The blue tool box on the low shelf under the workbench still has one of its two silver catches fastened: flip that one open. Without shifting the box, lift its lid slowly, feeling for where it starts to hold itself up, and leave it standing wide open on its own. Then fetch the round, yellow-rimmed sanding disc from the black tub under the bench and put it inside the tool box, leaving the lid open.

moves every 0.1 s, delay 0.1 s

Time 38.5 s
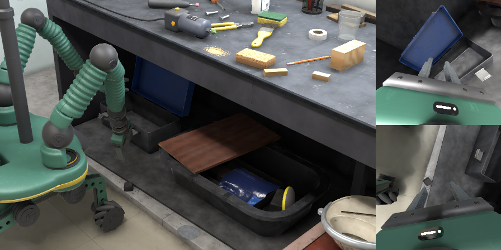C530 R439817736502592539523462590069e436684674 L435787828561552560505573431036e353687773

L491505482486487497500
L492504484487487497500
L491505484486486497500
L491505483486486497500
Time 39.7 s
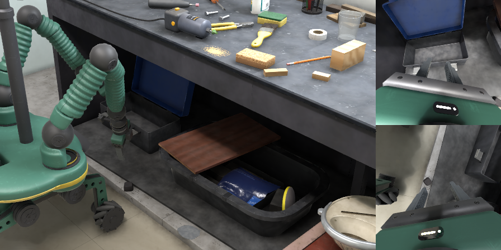C530 R439817736502592539523462590069e435684674 L426793812542573554546534418042e353681761

hold
hold
L499499500
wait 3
B500499500
B500494500
B500487500
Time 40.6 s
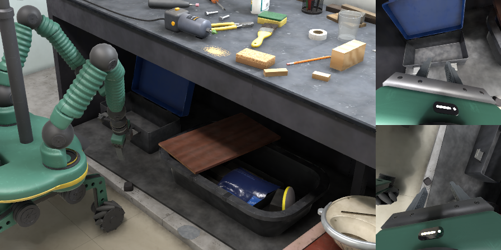C530 R440817735502592539522462590069e436684674 L426793812542573554546534418042e353681761

B501480500
R500499499 B501473500
B501467500
B501461500
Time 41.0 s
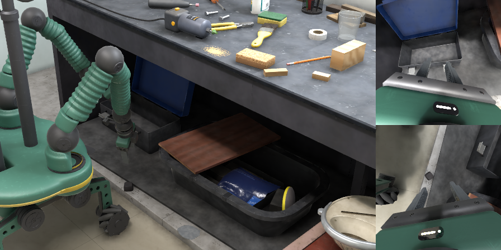C530 R446817728502592539523462590069e441684668 L433793805542573554546534418042e359681755

B502455500
B502450500
B502446500
B502442500
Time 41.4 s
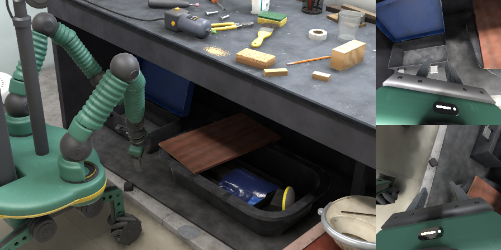C530 R461817713502592539523462590069e455684654 L447793790542573554546534418042e372681741

B502438500
B502434499
B502432499
B502431500
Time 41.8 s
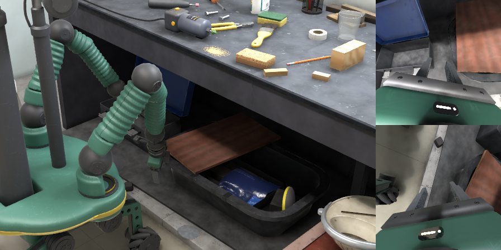C530 R480817693502592539523462590069e474684634 L467793770542573554546534418042e391681722

B502430500
B502429500
B502429500
B502430500
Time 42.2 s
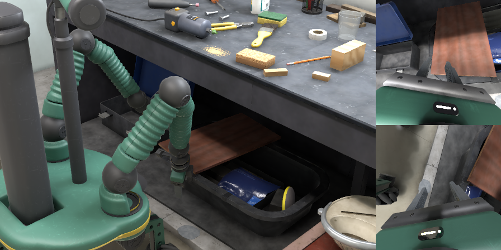C530 R505817667502592539523462590069e501684606 L491793744542573554546534418042e418681693

B502431500
B503434500
B503437500
B502440500
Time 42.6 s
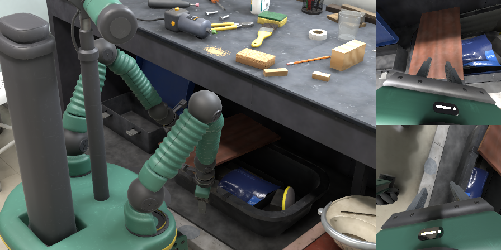C530 R523817648502592539523461589069e517684589 L510793725542573554546535418042e434681677

B501444500
B501449500
B502454499
B502459499
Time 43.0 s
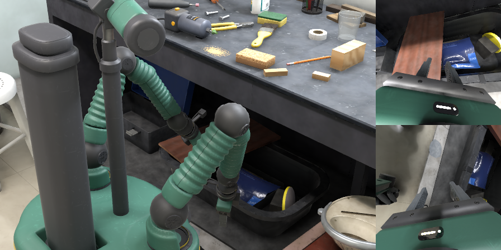C530 R540817631502592539523461589069e534684571 L526793708542573554546535418042e452681659

B501465500
B500471500
B501478500
B501484500
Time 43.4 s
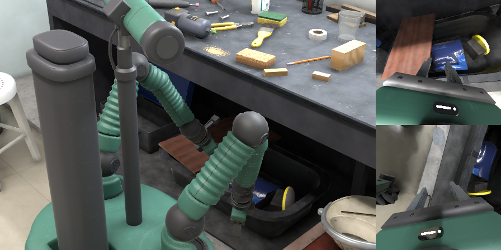C530 R550817620502592539523461589069e545684559 L537793697542573554546535418042e463681647

B500491500
hold
hold
L504501498499498499500
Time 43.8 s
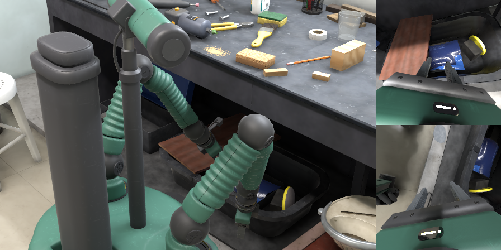C530 R552817618502592539523462589069e548684556 L539793695542573554546534418042e466681644

L511504495498496498500
L520509491496494496500
L528512488494491494500
L535516485492489492500
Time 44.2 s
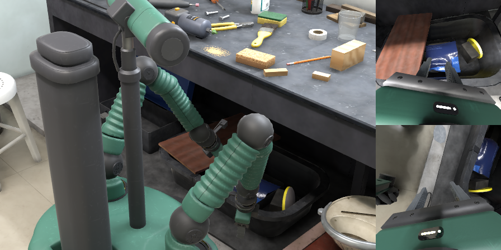C530 R552817618502592539523462589069e548684556 L545796692541574554553529420042e470683646

L540518482491487491500
L543519481490486491500
L543519481490486491500
L543520482491486491500
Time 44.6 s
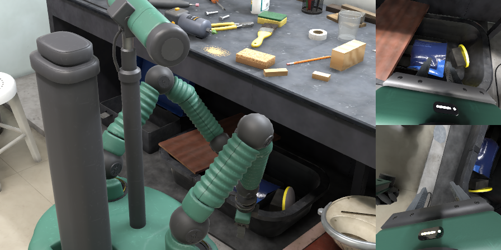C530 R552817618502592539523462589069e548684556 L565806684540576551572508431042e486695650

L544519481491487491500
L544519481491487490500
L543518482491487490500
L539517484492488491500
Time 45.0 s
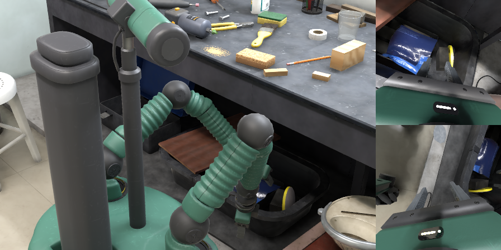C530 R552817618502592539523462589069e548684556 L583815676539578548585490448042e498710649

L533513486493490492500
L523509490495493494500
L515504494497495496500
L508500498498498498500
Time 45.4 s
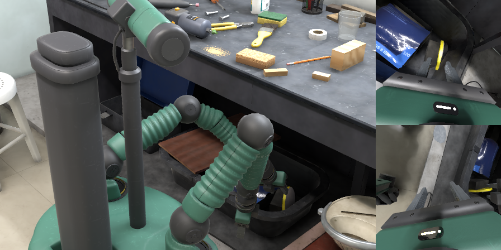C530 R552817618502592539523462589069e548684556 L593820671540579547589480459042e504718648

hold
L500498501
hold
hold
hold
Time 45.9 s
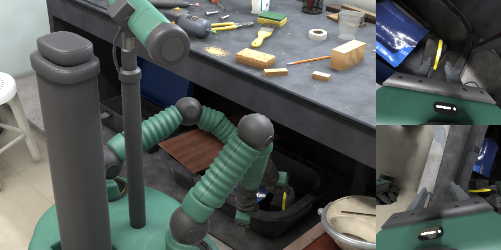C530 R552817618502592539523462589069e548684556 L595821671540579546589478460042e505720647

L500498499
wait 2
L500498500
hold
L500498500
L501499501
L502502503
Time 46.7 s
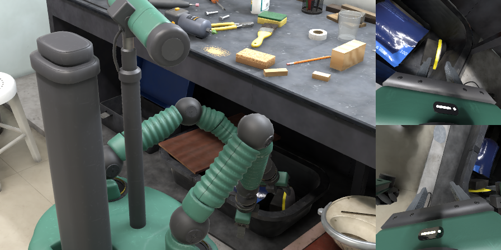C530 R552817618502592539523462589069e548684556 L595820671540579546589478460042e505720647

L503507505
L505512508
L507516511501500500497
L509519513501500500497
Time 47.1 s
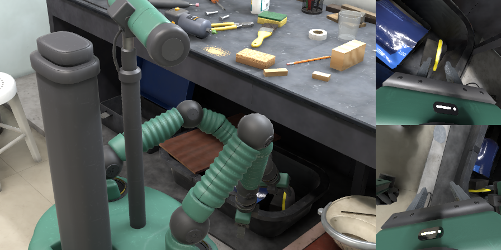C530 R552817618502592539523462589069e548684556 L596824673540579546589479460042e506724648

L509518513
L508516512
L507513509500500499495
L505509506
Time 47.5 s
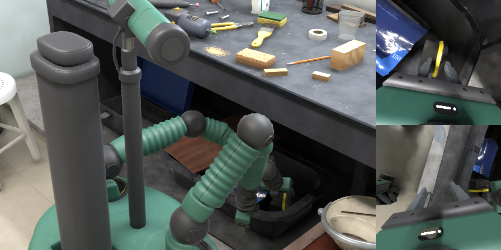C530 R552817618502592539523462589069e548684556 L600832678539579547589479460039e509734648

L503504504500500500481
L502501502
hold
hold
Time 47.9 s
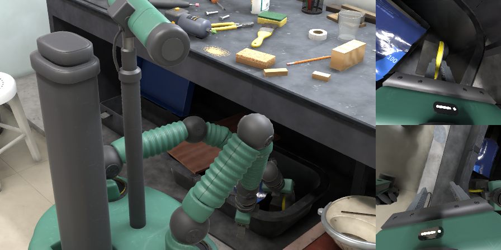C530 R552817618502592539523462589069e548684556 L602835680539579547589479460017e510738648

hold
L499500501
L499500501500500500492
L499500501500500500492
L500500500500500500492
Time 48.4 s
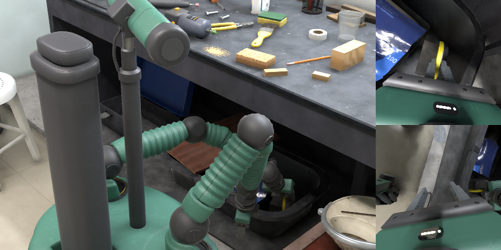C530 R552817618502592539523462589069e548684556 L602835680540579547589479460016e510738648

hold
L499500500
hold
L499498500
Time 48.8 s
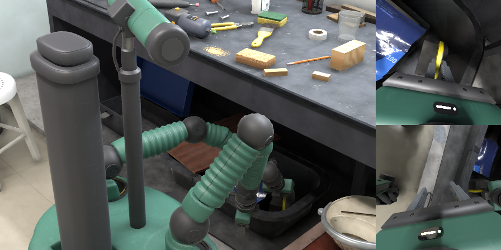C530 R552817618502592539523462589069e548684556 L602835680540579547589479460016e510738648

L498495499
L497488497
L496480495500499499500
L493473493500497497500
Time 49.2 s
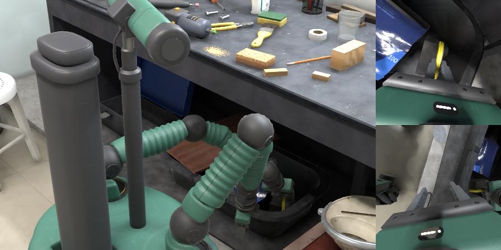C530 R552817618502592539523462589069e548684556 L601834680539579546589479460016e509736649

L489467490500494496500
L485461487499491494500
L482457485499488491500
L478456484498486489500
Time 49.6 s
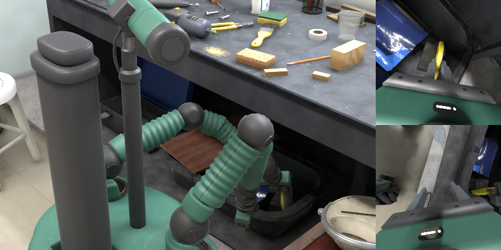C530 R552817618502592539523462589069e548684556 L596818674541576550591471469016e504718646

L476456483498485488500
L473457484499485488500
L468461484499485489500
L465468486498486490500e480471491
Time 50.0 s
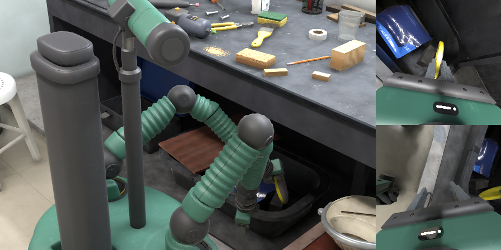C530 R552817618502592539523462589069e548684556 L587803668543571556589457487016e499705643

L465475489498487491500
L470482493499490492500
L478488495500493495500
L487493498500496497500
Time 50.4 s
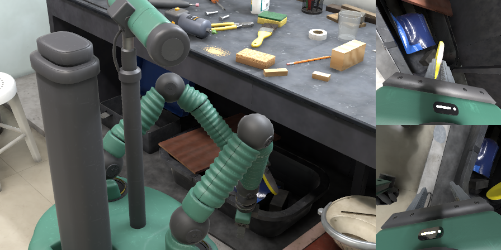C530 R552817618502592539523462589069e548684556 L572792663542566562583444504016e489692638

L495496499500498499500
hold
hold
hold
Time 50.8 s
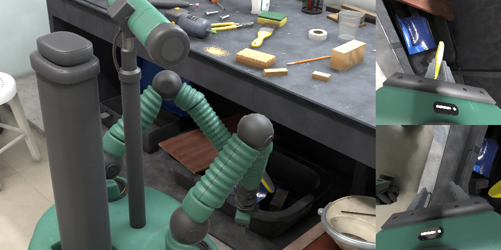C530 R552817618502592539523462589069e548684556 L570791663541566563582443506016e489692638

B500502500
B501508500
B501518500
B502528500
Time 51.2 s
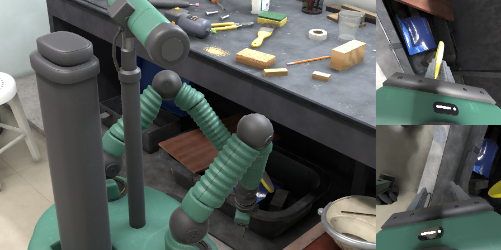C530 R551817619502592539523461589069e546684559 L569791665541566563582443506016e486692641

B502537500
B503545500
B503552500
B503557500
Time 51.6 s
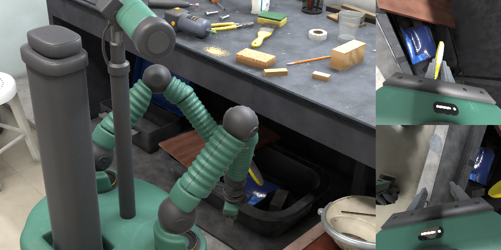C530 R542817631502592539523461589069e537684570 L560791676541566563582443506016e478691651

B503561500
B504564500
B505566499
B504567499
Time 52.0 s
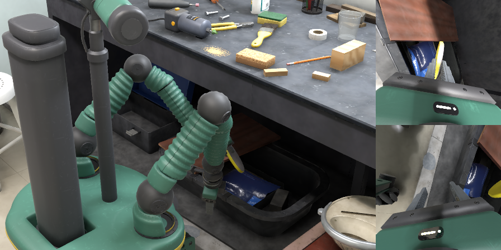C530 R523817655502592539523462589069e516684597 L541791700541566563582443506016e457691678

B504566500
B504564500
B504560500
B503555500
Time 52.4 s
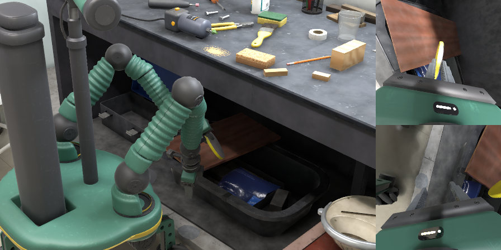C530 R507817675502592539523462589069e502684614 L525791720541566563582443506016e443691695

B502548500
B502540500
L500498499 B502532500
B502524500
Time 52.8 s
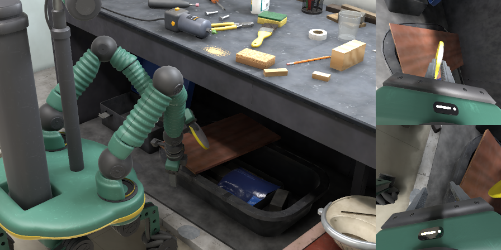C530 R492817693503592539523462590069e487684633 L510791739541566563582443506016e428692715

B501515500
hold
hold
hold
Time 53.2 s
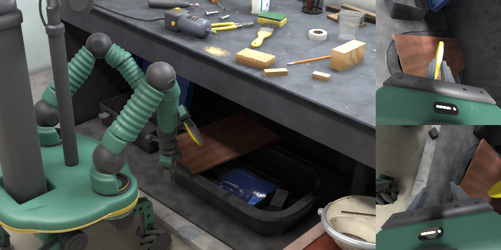C530 R489817698503592539523462589069e485684636 L507791743541566563582443506016e425692718

hold
hold
L496499504500500499500
L492500509499499498500
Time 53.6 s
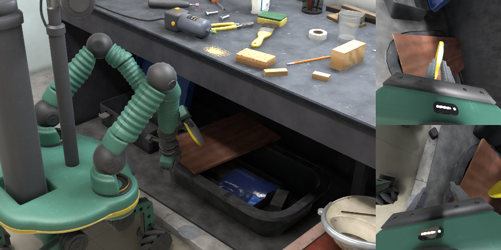C530 R489817698502592539523462589069e485684636 L507791743541566563582443506016e425692718

L487501518498499497500
L481502527498498495500
L476503534497498494500
L472504538496498493500
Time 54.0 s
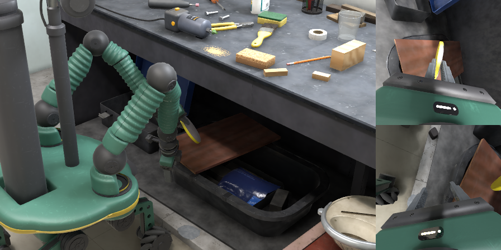C530 R489817698502592539523462589069e485684636 L501792752544565562578438509016e419688722

L470504540496497493500
L469505541496497493500
L470504541496497493500
L470504541496497492500
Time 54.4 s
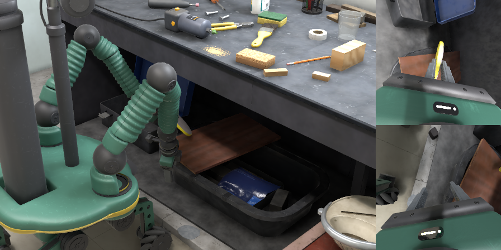C530 R489817698502592539523462589069e485684636 L490794767548565560572432515016e412687727

L470504541496497492500e471505529
L470505541496498493500
L471504541496498493500
L471504541496497492500
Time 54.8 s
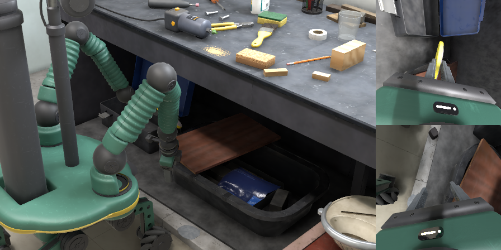C530 R489817698502592539523462589069e485684636 L476798787553563557563426524016e396689742

L471504541497497492500
L471504541497498493500
L473506542496498494500
L475508542496497495500
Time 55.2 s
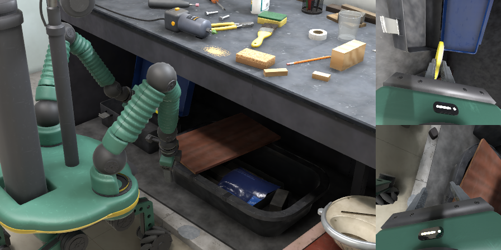C530 R489817698502592539523462589069e485684636 L465800803557561555555422530016e384694750

L477512542495497496500
L480515542495497498500
L484519540495497500500
L488522536495497502500
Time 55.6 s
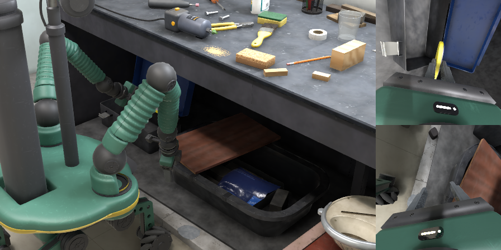C530 R489817698502592539523462589069e485684636 L455807824558563552549422539016e371707760

L494525529495498503500
L499527523495499504500
L501526517496499504500
L503522511497499504500
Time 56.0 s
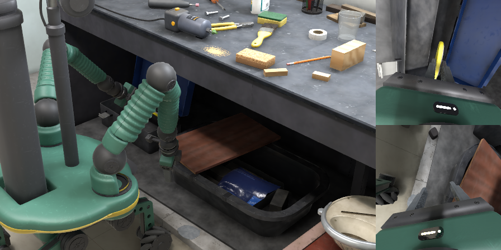C530 R489817698503592539523462589069e484684636 L452818835554569548551428546016e374715765

L503515506498500503500
L503508503499500502500
L501502502
hold
